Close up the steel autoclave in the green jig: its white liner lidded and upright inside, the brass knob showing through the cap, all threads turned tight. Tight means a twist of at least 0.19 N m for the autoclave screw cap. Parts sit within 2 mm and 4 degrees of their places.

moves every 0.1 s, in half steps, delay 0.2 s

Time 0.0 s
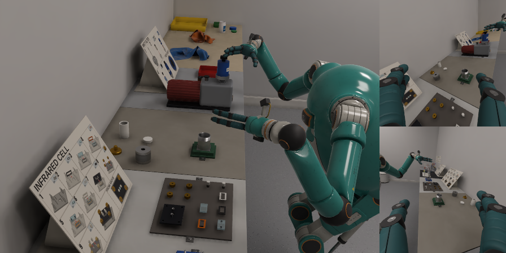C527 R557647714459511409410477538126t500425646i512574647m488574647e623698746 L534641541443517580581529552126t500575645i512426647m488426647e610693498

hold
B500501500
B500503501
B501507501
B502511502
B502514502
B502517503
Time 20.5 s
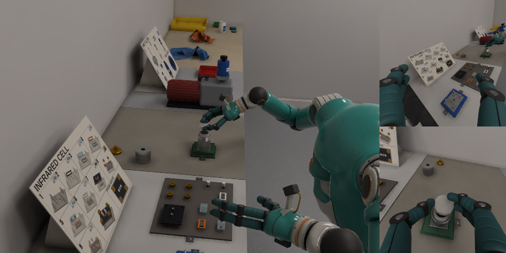C527 R517686621417556501491485598028t500477645i512516645m488527647e618694656 L529641431433517573574529561126t500575645i512426647m488426647e609693398

R503518498506500501500
R503520498
R501518497
R499516498
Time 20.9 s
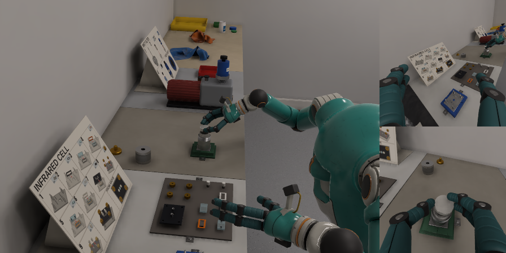C527 R517689621417555502491482598028t500477645i512516645m488527647e619695655 L529641431433517573574529561126t500575645i512426647m488426647e609693398

R500514500
hold
hold
hold
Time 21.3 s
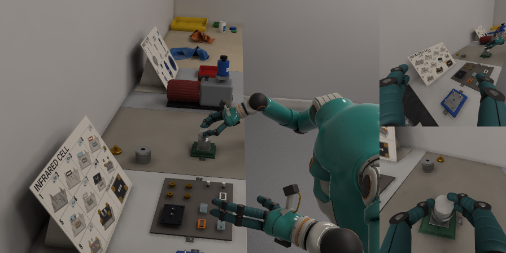C527 R517692621416555502491482598028t500477645i512516645m488527647e621697654 L529641431433517573574529561126t500575645i512426647m488426647e609693398

Rt500504499m500494499
Rt500500501m500499500
R500500500500498500500t500498500i500502500m500501500
Rt500497500i500503500m500503500
R500498500500498500500t500496499i500505500m500504499
R498494501m500503500
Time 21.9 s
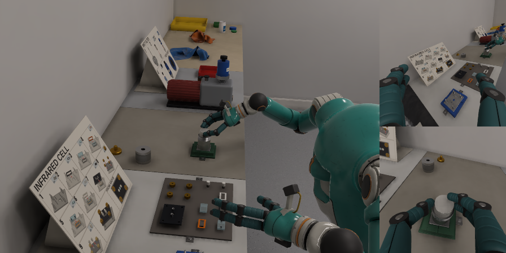C527 R517692621417555502490482598031t500475645i512517645m488529647e621697654 L529641431433517573574529561126t500575645i512426647m488426647e609693398

R491482501500498500500t500498500i500507501m500501500
R478472499503496501500t500498500i500507501m500498500
R454466498503492501500i500507502m500497500
R429468495503488501500i500504501
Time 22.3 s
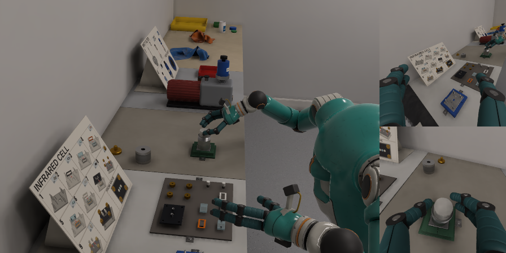C527 R515689621416555501488481598040t500471645i512524645m488531647e618695655 L529641431433517573574529561126t500575645i512426647m488426647e609693398

R409486494503486501500t500500501e425468505
R399506493503486501500i500501500e426476495
R393514492503488501500i500501500e425484486
R391516493504488502500
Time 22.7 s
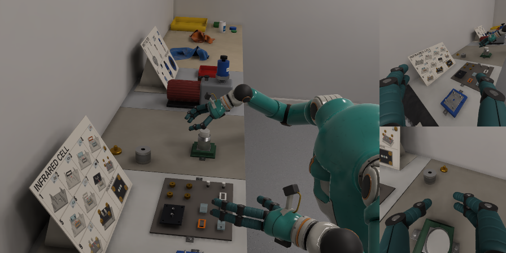C527 R499685620417555495481480596041t500470645i512528646m488529647e606690657 L529641431433517573574529561126t500575645i512426647m488426647e609693398

R391516493506486501500
R393516492504486500500
R395514491503486501500
R394516489504484502500
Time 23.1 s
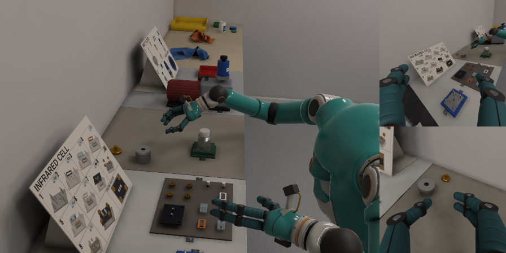C527 R476688619417555488471477593041t500470646i512529646m488529647e589687652 L529641431433517573574529561126t500575645i512426647m488426647e609693398

R392516490504484502500
R395518491503486501500
R402524491503488501500
R409530491506488501500
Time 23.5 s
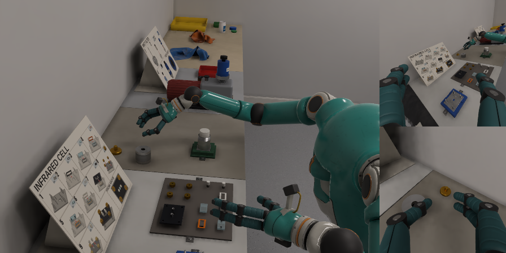C527 R450692617419555480461475588041t500470646i512529646m488529647e567683640 L529641431433517573574529561126t500575645i512426647m488426647e609693398

R422536492506488501500
R434538492503488501500
R451538493503492501500
R465530494503494501500
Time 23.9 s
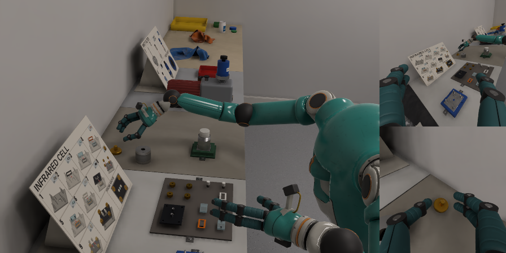C527 R435697617421556475454472584041t500470646i512529646m488529647e556678629 L529641431433517573574529561126t500575645i512426647m488426647e609693398

R482518497
hold
hold
hold
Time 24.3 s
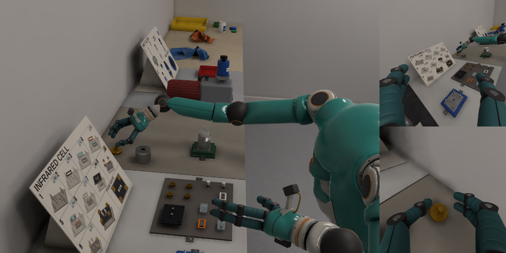C527 R428703616422556472451471582041t500470646i512529646m488529647e547672618 L529641431433517573574529561126t500575645i512426647m488426647e609693398

hold
R500504500t500506500i500495500m500495500
R502510499
R502516499t500506500i500495500m500495500
R500520500t500506500i500495500m500495500
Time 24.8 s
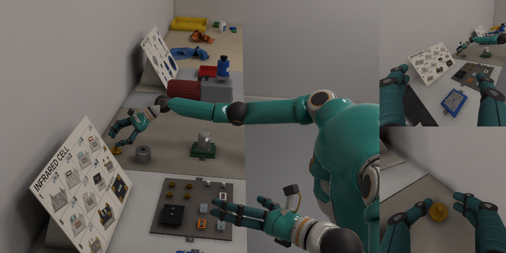C527 R428704616422556473451471582034t500475646i512526646m488526647e548673618 L529641431433517573574529561126t500575645i512426647m488426647e609693398

R501522502t500506500i500495500m500495500
R503522501t500506500i500495500m500495500
R501518502498500501500t500506500i500495500m500495500
R500514500t500506500i500495500m500495500
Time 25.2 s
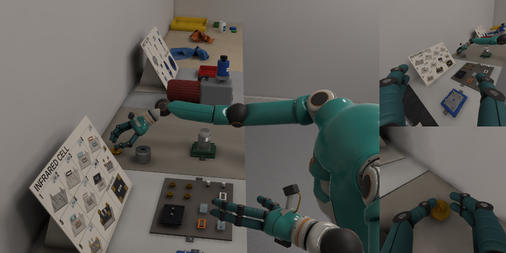C527 R429708616422556473451471582021t500482646i512520646m488520647e548674617 L529641431433517573574529561126t500575645i512426647m488426647e609693399

R499508498t500506500i500495500m500495500
R500506500t500506500i500495500m500495500
R500502500t500506500i500495500m500494500
Rt500501499i500495500m500499499
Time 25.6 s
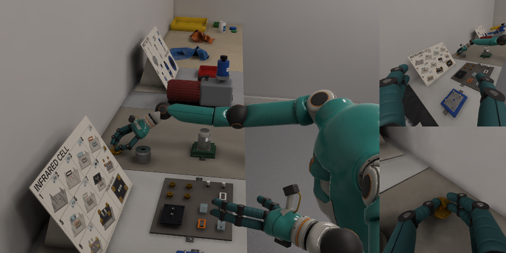C527 R429710616421555472451472582010t500488646i512515647m488516647e548675617 L529641431433517573574529561126t500575645i512426647m488426647e609693398

Ri500495500
Ri500495500m500499499
Ri500495500
Ri500499500
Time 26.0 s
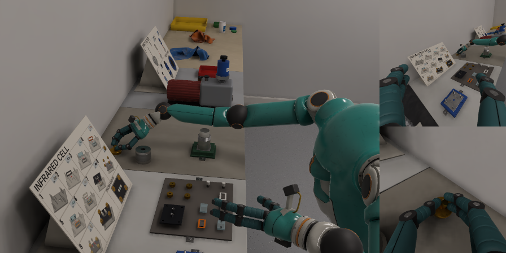C527 R429711616421555472451472582007t500488646i512509647m488516647e548675617 L529641431433517573574529561126t500575645i512426647m488426647e609693398

Rt500505498i500498498m500496498
Rt500508497i500496498m500493498
Rt500505498i500499499m500496498
Rm500496499
hold
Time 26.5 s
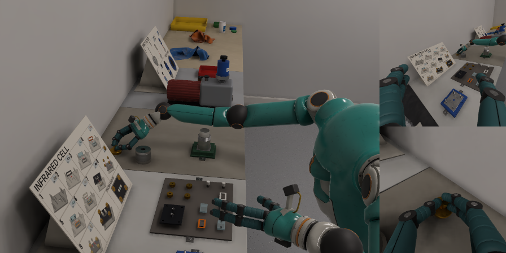C527 R429711616421555472451472582002t500490645i512504645m488515647e548675617 L529641431433517573574529561126t500575645i512426647m488426647e609693398

Ri500499500m500495499
Rm500494498
Rt500504499
hold
Rt500505498m500494498
Rt500506498i500499500m500493498
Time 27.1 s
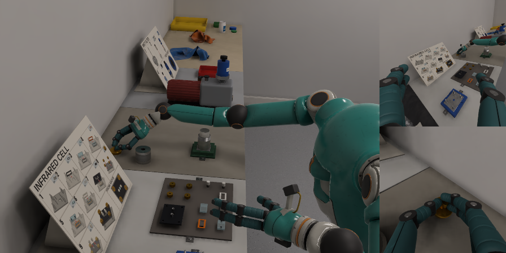C527 R429711616421555472451472582002t500490645i512504645m488515647e548675617 L529641431433517573574529561126t500575645i512426647m488426647e609693398

hold
hold
R504482500500502500500t500506497i500498499m500492497
R510462501500504500500m500491497
R525438503500506500500t500506497
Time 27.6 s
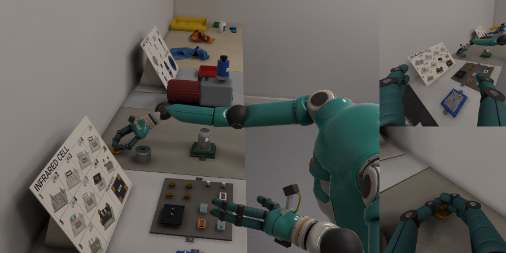C527 R429709616421555473451472583001t500491645i512503645m488515647e548675618 L529641431433517573574529561126t500575645i512426647m488426647e609693398

R543422504500510500500t500507497i500498499m500491497
R563422506500512500500t500508497m500490497
R580430504500512500500t500509496i500497498m500489496e562508579
R598446505497512499500i500497499e573508582
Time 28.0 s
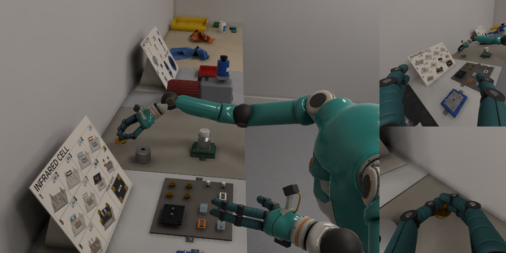C527 R436696616420555477456471585000t500491645i512502644m488515647e554678626 L529641431433517573574529561126t500575645i512426647m488426647e609693399

R607464506497510499500
R610476506500510500500
R611478508500510500500
R610480509497510499500
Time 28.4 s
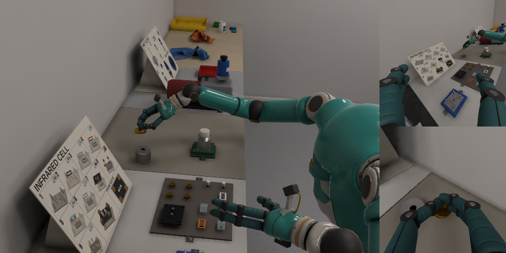C527 R457686618418556485464471589000t500492645i512501644m488515647e569680643 L529641431433517573574529561126t500575645i512426647m488426647e609693398

R610480509497510499500
R611482508500512500500
R611482508500512500500
R611482508500510500500
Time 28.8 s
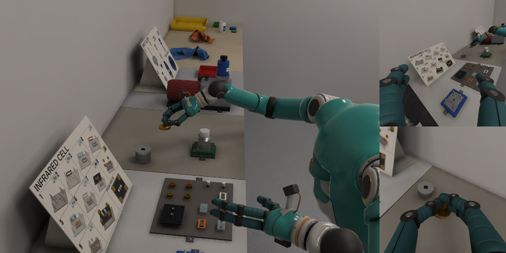C527 R481682619417555491471472591000t500492645i512501644m488515647e587681654 L529641431433517573574529561126t500575645i512426647m488426647e609693398

R605484509499510498500
R595492509499510498500
R578502508500508500500
R561510507500506500500
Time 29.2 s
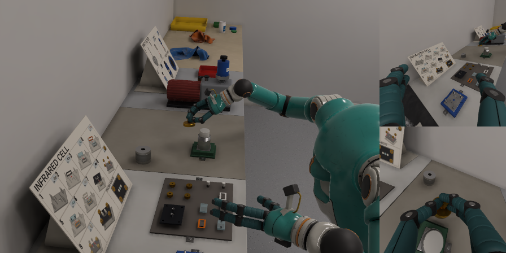C527 R507679620417555499479471594000t500492645i512501644m488515647e608682661 L529641431433517573574529561126t500575645i512426647m488426647e609693398

R545512505500506500500
R525508503
hold
hold
